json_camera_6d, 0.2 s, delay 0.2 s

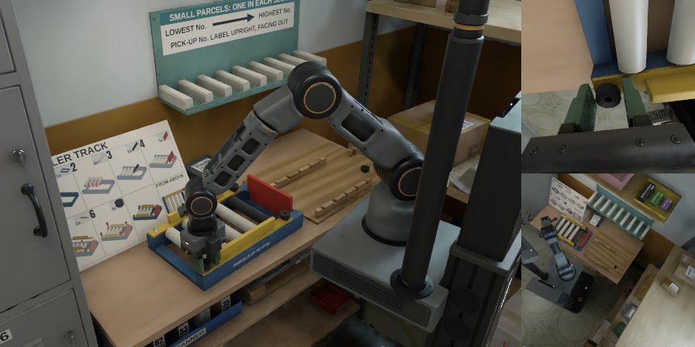R -134 214 1157, -1 86 51, 70 -36 62, 36. Base. Camera 852, 1 -86 -51
{"arm": {"position": [-0.134, 0.214, 1.157], "rotation": [-0.713, -0.360, 0.602, 0.701, -0.357, 0.618], "gripper": 0.036}, "base": [0.000, 0.000, 0.000]}

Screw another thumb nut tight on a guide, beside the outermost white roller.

{"arm": {"position": [-0.134, 0.214, 1.157], "rotation": [-0.995, 0.044, -0.090, -0.100, -0.509, 0.855], "gripper": 0.036}, "base": [0.000, 0.000, 0.000]}
